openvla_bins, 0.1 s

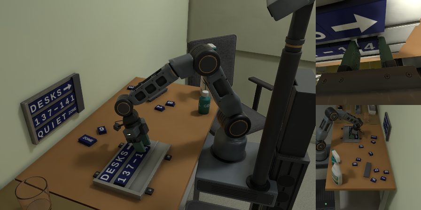R -59 165 1045, 36 87 33, 37 -46 81, 38. Base. Camera 690, 0 -87 -49

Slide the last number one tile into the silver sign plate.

128 124 127 128 129 129 103 128 128 128
